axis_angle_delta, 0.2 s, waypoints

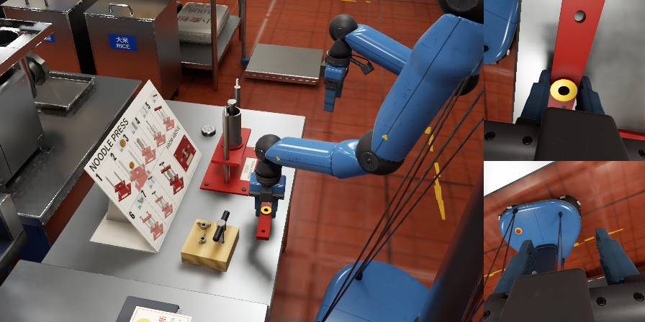R 350 -215 946, 0 0 -100, 0 -100 0, 74. L 429 99 735, 0 0 -100, 96 28 0, 34. Base. Camera 111 1002 1698, 31 -71 -63, -91 -41 1

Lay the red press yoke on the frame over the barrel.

right position: 0.0 0.0 0.0
left position: 0.5 -0.8 3.3; rotation: 0.00 0.02 -1.00 0.5; gripper: 0.0
base: 0.0 0.0 0.0
